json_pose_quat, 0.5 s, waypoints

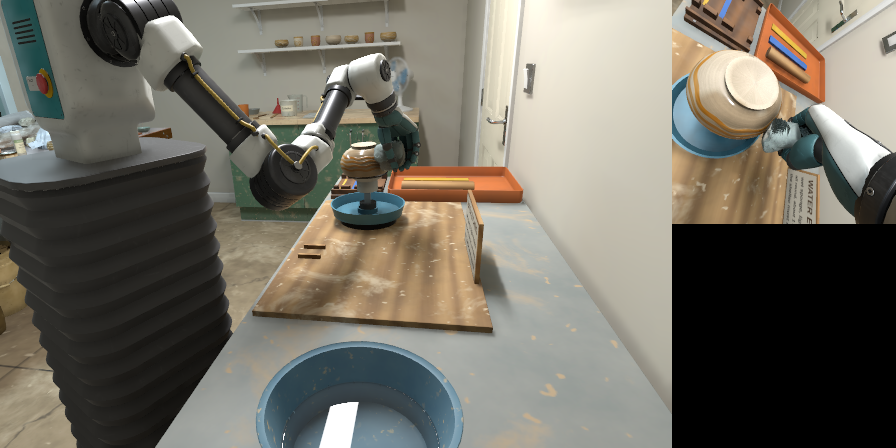R 455 -400 172, -15 -20 -97, 98 6 -16, 0, tips 15 47 121, 23 59 125, 4 56 125, -13 51 122, -28 54 109. Base. Camera -405 -890 412, 73 58 -36, 60 -80 -5
{"arm": {"position": [0.455, -0.400, 0.172], "rotation": [0.014, 0.674, 0.728, -0.124], "gripper": 0.000, "thumb": [0.015, 0.047, 0.121], "index": [0.023, 0.059, 0.125], "middle": [0.004, 0.056, 0.125], "ring": [-0.013, 0.051, 0.122], "little": [-0.028, 0.054, 0.109]}, "base": [0.000, 0.000, 0.000]}

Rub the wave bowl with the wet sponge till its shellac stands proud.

{"arm": {"position": [0.480, -0.397, 0.179], "rotation": [0.033, 0.621, 0.771, -0.136], "thumb": [0.018, 0.067, 0.111], "index": [0.020, 0.041, 0.118], "middle": [0.004, 0.048, 0.121]}}
